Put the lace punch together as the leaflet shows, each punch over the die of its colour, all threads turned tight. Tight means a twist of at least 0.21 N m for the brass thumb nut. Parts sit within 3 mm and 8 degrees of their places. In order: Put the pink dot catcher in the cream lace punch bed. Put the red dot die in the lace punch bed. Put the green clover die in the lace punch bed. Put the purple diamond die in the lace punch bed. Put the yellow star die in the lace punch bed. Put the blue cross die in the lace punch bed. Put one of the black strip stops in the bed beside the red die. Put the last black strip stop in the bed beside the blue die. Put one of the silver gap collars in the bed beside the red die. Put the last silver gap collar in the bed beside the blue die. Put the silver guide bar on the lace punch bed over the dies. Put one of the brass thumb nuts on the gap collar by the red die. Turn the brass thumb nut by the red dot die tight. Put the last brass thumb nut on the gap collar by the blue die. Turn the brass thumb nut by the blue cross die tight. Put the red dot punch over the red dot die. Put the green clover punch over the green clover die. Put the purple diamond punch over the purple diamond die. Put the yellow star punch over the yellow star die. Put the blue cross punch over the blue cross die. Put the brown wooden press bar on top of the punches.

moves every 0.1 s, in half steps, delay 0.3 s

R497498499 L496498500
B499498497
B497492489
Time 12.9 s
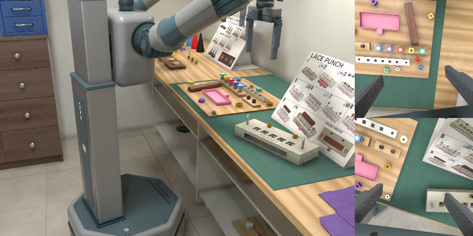C523 R580579593500600500550500413128e537519520 L567566698500600500450500587128e501513750

R497498499 B493484479
B489477468
B486469458
B483463449
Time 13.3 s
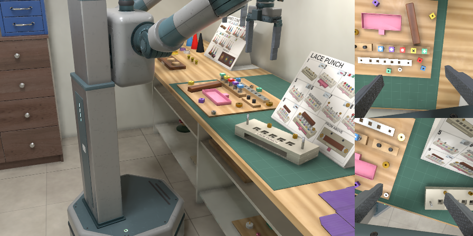C523 R579579589500600500548500412128e535519517 L568566694500600500452500588128e503513748

L499498498 B479457441
B476453433
B475449428
B473446423
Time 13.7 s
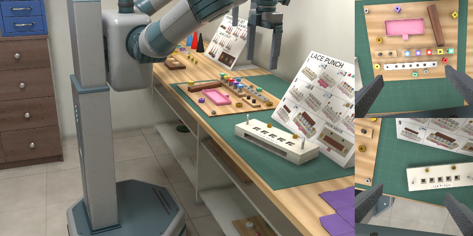C523 R572580554500600500536500407128e521519493 L575566660500600500464500593128e516513725

B471443420
B471442419
B471443419
B472444421
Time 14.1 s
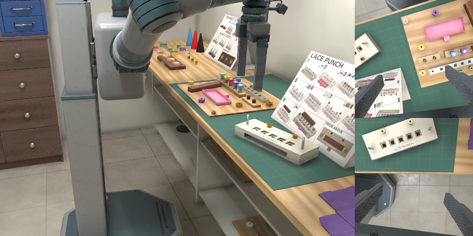C523 R550580502500600500515500401128e488520455 L576566604500600500485500599128e532513683

B473447424
B475450429
B477454435
B480458442
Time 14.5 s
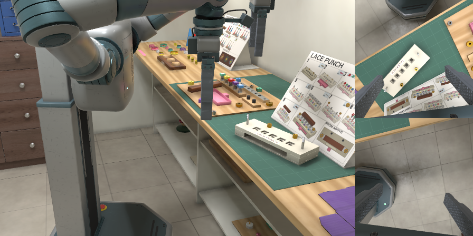C523 R514580452500600501491501400128e442519421 L563566545500600500509500600128e539513632

B483465450
B487471460
B491479470
B494486481
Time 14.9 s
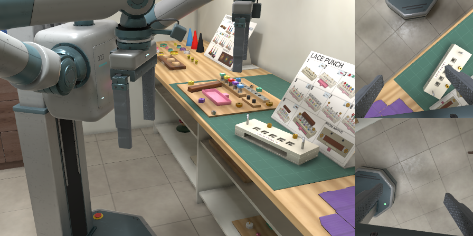C523 R477580420500600501472501404128e400519402 L543566502500600501528499596128e536513590

B497494491
hold
hold
hold
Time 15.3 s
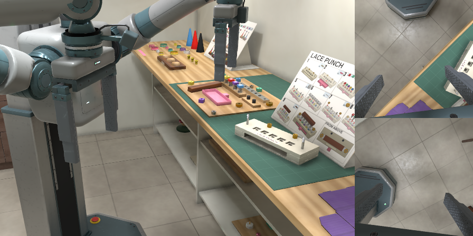C523 R461580409500600501465501406128e378519396 L533566485500600501535499594128e532513570

hold
hold
hold
hold
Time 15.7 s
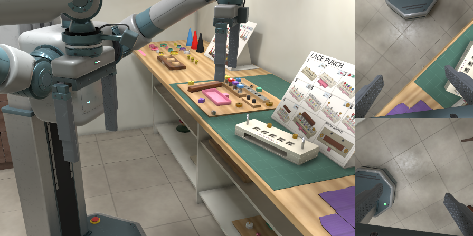C523 R461579409500600500465500406128e377519395 L533566485500600500535500594128e531513569

hold
hold
hold
L503508527500498500500
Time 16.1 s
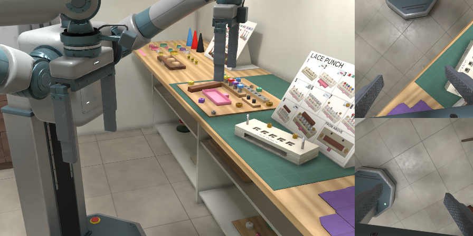C523 R461579409500600500465500406128e377519395 L533566485500600500535500594128e531513569

L506518555500494500460
L513530589500490500460
L515538611500488500460
L517544621500486500500e531518617
L517546626500486500460e526520621
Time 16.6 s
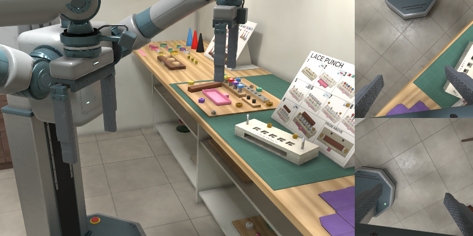C523 R460580408500600500465500406128e377519395 L533568488500600500534500594128e533514572

L516544624501486502460e519522620
L516544624501486502468e515530618
L517544626501486502500e509532620
L517546626501486502500e504536620
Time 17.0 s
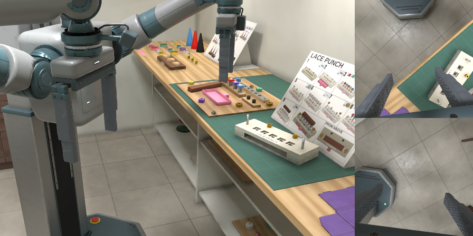C523 R461579409500600500465500406128e377519395 L537575508501600500526500596076e538517593

L516546627501486502500e497538620
L516546627500486500500e492542619
L516546624500486500500e485544616
L516546624503486501500e481546616
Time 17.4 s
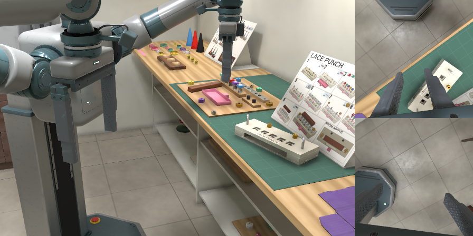C523 R461579409500600500465500406128e377519395 L540583529500600500518500598044e540522614

L517546626503486501500e474548613
L517544626503486501500e467548613
L517546626500486500500e460552610
L516546624500486500500e454554607
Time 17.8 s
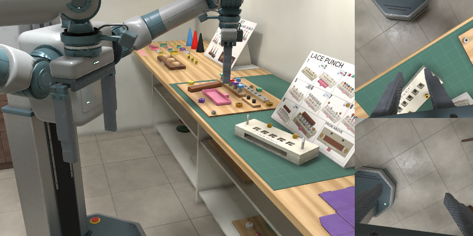C523 R461579409500600500465500406128e377520395 L543592551500600499510501600044e537529636

L516546624500486500500e449556603
L516546624502486499500e444556599
L516544624502486499500e440556592
L516546624502486499500e435556588
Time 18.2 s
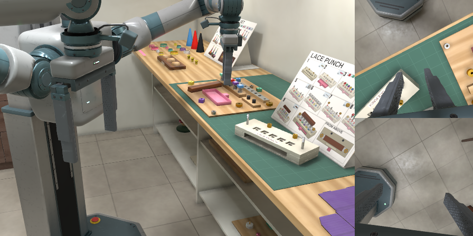C523 R461579409500600500465500406128e377519395 L546600572500600499501501600044e530538656

L516546624501486502500e434556579
L518546623502486499500e431554574
L519546625502486499500e428550569
L516546624502486499500
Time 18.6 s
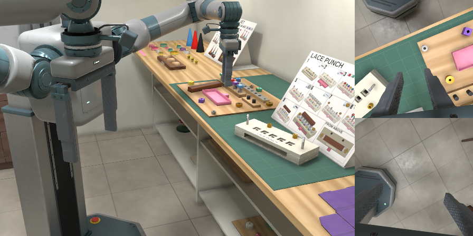C523 R461579409500600500465500406128e377520395 L549608594500600499493501600044e519548673

L516544624500486500500
L515546623502486499500
L518548623502484499500
L516550620502486499500
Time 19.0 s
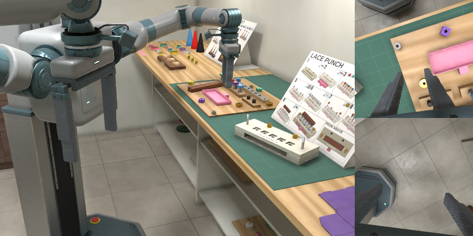C523 R461579409500600500465500406128e377519395 L552616615500600499484500599044e506558686

L515548611502486499500
L511544597502488499500
L508536570
L504528545502494499500
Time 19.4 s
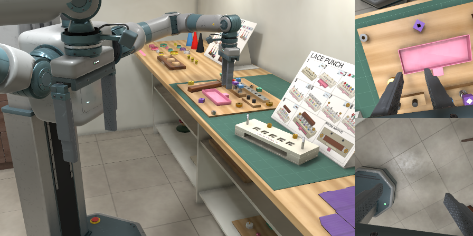C523 R461579409500600500465500406128e377519395 L556625637500600499476501597044e494566695

L502516522
hold
hold
hold
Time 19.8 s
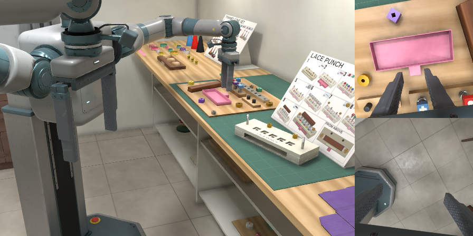C523 R461579409500600500465500406128e377519395 L557632650500600499470500595044e487569698

hold
hold
hold
L497496499
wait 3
L500514496500502500500
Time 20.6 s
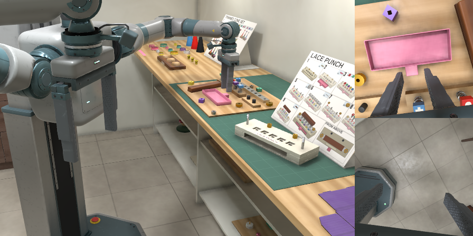C523 R461579409500600500465500406128e377519395 L558633652500600500469500595044e487570698

L500528493
L500538493
L501534497500502500500
L499526498
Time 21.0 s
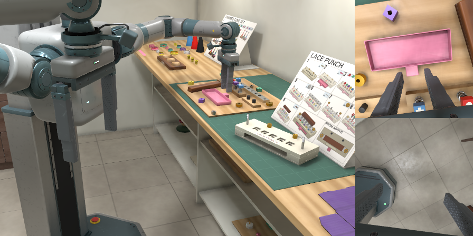C523 R461579409500600500465500406128e377519395 L558634651500600500470500595044e487570698

L498516501
L498508501
L498504501500500500460
L497500499500500500460
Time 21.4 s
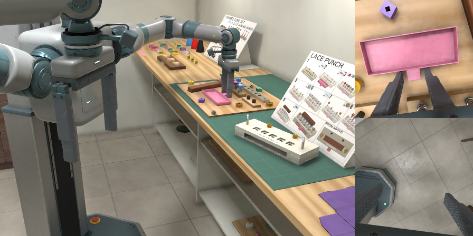C523 R461579409500600500465500406128e377519395 L558640650500600500471500596044e488570698

L497498499500500500473
hold
L498494501
L498470497
L499442491500496500500
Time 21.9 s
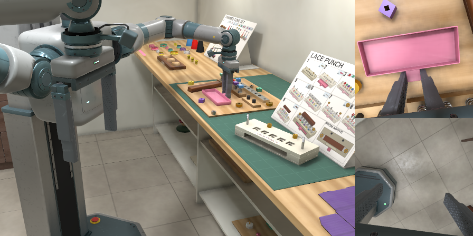C523 R461579409500600500465500406128e377519395 L558641650500600500471500596027e488570698

L497420473500484500500
L498414452500466500500
L496426429500448500500
L496442415500436500500
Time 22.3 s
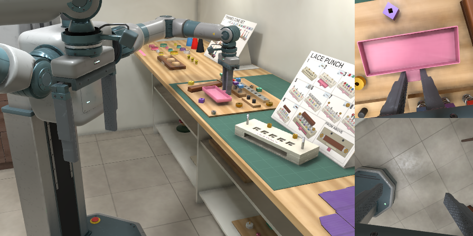C523 R461579409500600500465500406128e377519395 L558636650500600500470500595027e488569698

L496458406500430500500e557468467
L496470403498428501500e561464462
L497480401498428501500e562462459
L496486399498426501500
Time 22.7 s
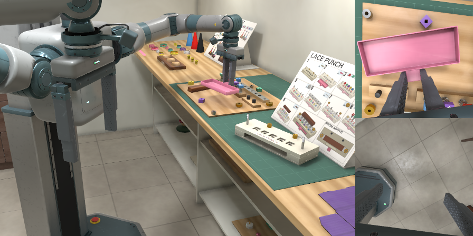C523 R461579409500600500465500406128e377519395 L558624638500600501442500581027e494566695

L495490397500426500500
L495492397499426498500
L496494399499426498500
L496494399497426499500
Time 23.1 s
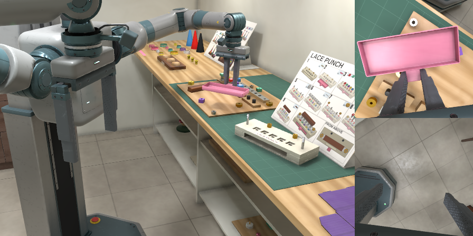C523 R461579409500600500465500406128e377519395 L557620620500600501413499549027e505560688

L497494398497426499500e561462436
L497494398497428499500e561464429
L496494396499428498500e561464424
L495494397500426500500e561470420
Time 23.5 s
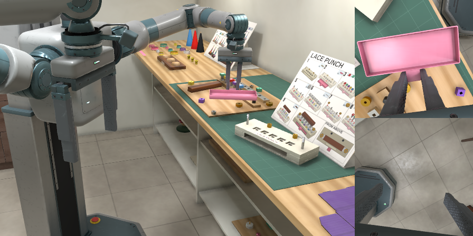C523 R461579409500600500465500406128e377519395 L557619602500600501400500506027e516555678

L496494399498426501500e555468418
L496494399497426499500e551472416
L496494399497426499500e547472414
L496494399499426498500
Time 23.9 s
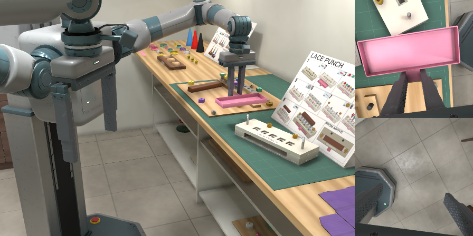C523 R461579409500600500465500406128e377519395 L557619584500600501407500463027e527548665

L496494399499426498500
L496494399500428500500
L496494399499428498500
L496494399499428498500
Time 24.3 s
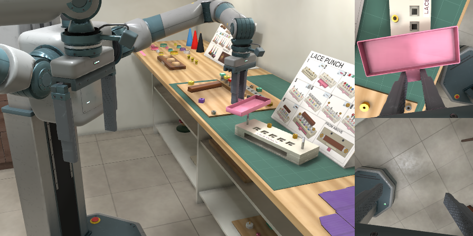C523 R461579409500600500465500406128e377519395 L557618566500600501433500426027e535543650

L497496401499426498500e525476400
L496496399497426499500e521476397
L497498401497426499500e516478398
L497500401499426498500
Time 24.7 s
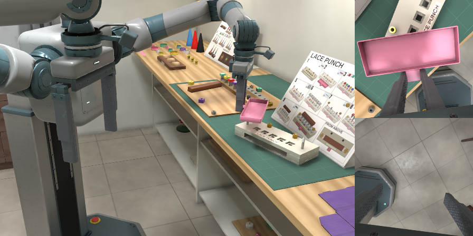C523 R461579409500600500465500406128e377519395 L556617548500600501471501404027e542539633

L497508401499426498500
L498516402499428498500
L498528409499430498500
L496540422497434499500
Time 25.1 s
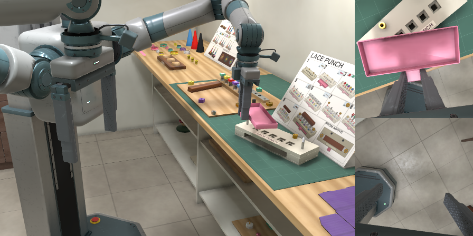C523 R461579409500600500465500406128e377519395 L556617531500600501515501401027e545535616

L497544446497454499500
L498538471
L499524491500492500500
L500510500500498500500
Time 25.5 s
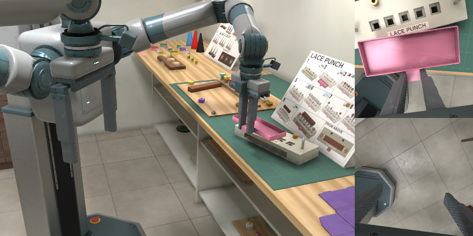C523 R461580409500600500465500406128e377519395 L556623515500600501554501416027e546535598

hold
hold
hold
hold
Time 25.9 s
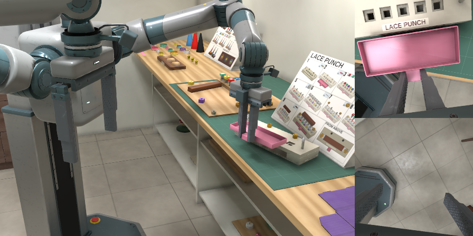C523 R461579409500600500465500406128e377519395 L556627512500600500559500419027e547538594

L498498504
L499498506
L499498506
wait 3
L499516503500498500500
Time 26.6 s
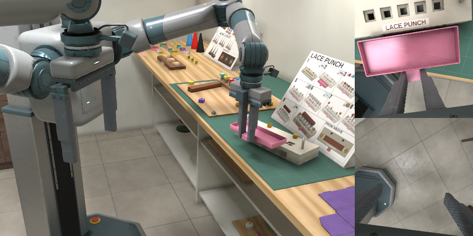C523 R461579409500600500465500406128e377519395 L556627513500600500559500419027e547538594

L498534504500496500500
L498550504498494501500
L497554502497494499500e507526496
L498546504497494499500e506522494
L498534504
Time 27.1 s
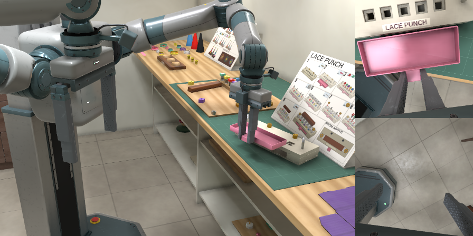C523 R461579409500600500465500406128e377519395 L556630513500600501560501420027e548539594

L500520504
L504512507500498500500
L507506507
L506504506
